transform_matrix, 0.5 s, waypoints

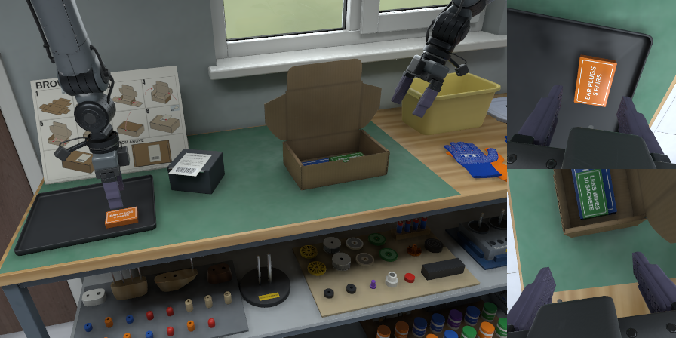R 308 -191 977, -3 43 -90, 100 8 0, 94. L 206 576 876, 1 1 -100, -100 -8 -1, 67. Base. Camera -637 348 1376, 87 -10 -49, -15 -99 -6
right matrix: -0.077 0.996 -0.034 0.308 0.900 0.084 0.427 -0.191 0.428 0.003 -0.904 0.977; gripper: 0.094
left matrix: 0.084 -0.996 0.005 0.206 -0.996 -0.084 0.011 0.576 -0.011 -0.006 -1.000 0.876; gripper: 0.067
base: 0.000 0.000 0.000

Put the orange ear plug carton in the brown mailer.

right matrix: -0.077 0.996 -0.034 0.307 0.900 0.084 0.427 -0.191 0.428 0.003 -0.904 0.977
left matrix: 0.099 -0.995 0.003 0.203 -0.995 -0.099 0.010 0.577 -0.010 -0.004 -1.000 0.823
